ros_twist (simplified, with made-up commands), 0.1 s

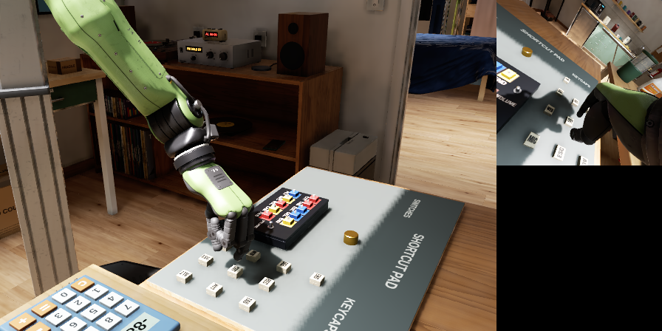R 148 -608 57, -7 -3 -100, 44 -90 0, 14, tips 15 26 124, 15 67 126, 6 43 74, -10 40 66. Base. Camera -92 -1170 445, 41 83 -37, 90 -44 0

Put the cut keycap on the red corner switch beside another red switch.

twist: {linear: {x: 0.014, y: -0.018, z: -0.056}, angular: {x: -0.01, y: -0.05, z: 0.25}}
gripper: {position: 0.014}
thumb: {thumb_x: 0.000, thumb_y: 0.000, thumb_z: 0.000}
index: {index_x: 0.000, index_y: 0.000, index_z: 0.000}
middle: {middle_x: 0.000, middle_y: 0.000, middle_z: 0.000}
ring: {ring_x: 0.000, ring_y: 0.000, ring_z: 0.000}
cmd_vel: {linear: {x: 0.000, y: 0.000}, angular: {z: 0.00}}
